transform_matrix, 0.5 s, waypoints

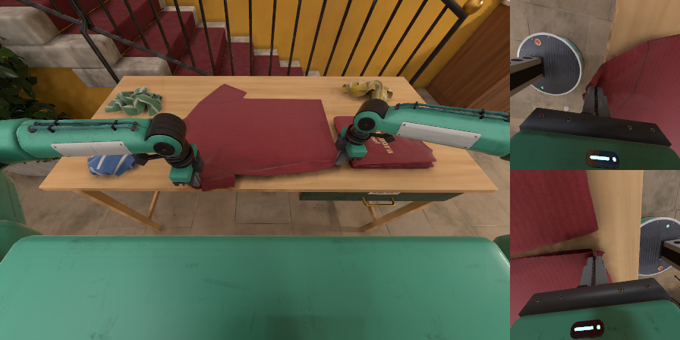R 500 -318 861, -1 0 -100, -100 0 1, 4. L 386 189 905, 0 0 -100, 100 -1 0, 3. Base. Head 0 57. Camera 125 0 1384, 54 0 -84, 0 -100 0
right matrix: -0.002 -1.000 -0.007 0.500 -1.000 0.002 0.000 -0.318 0.000 0.007 -1.000 0.861; gripper: 0.004
left matrix: 0.007 1.000 -0.003 0.386 1.000 -0.007 -0.002 0.189 -0.002 -0.003 -1.000 0.905; gripper: 0.003
base: 0.000 0.000 0.000
head: 0.002 1.001

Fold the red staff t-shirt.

right matrix: -0.003 -1.000 -0.008 0.502 -1.000 0.003 -0.001 -0.318 0.001 0.008 -1.000 0.859; gripper: 0.003
left matrix: 0.007 1.000 -0.006 0.388 1.000 -0.007 -0.001 0.189 -0.001 -0.006 -1.000 0.904; gripper: 0.002
base: -0.058 0.000 0.002
head: 0.002 0.999
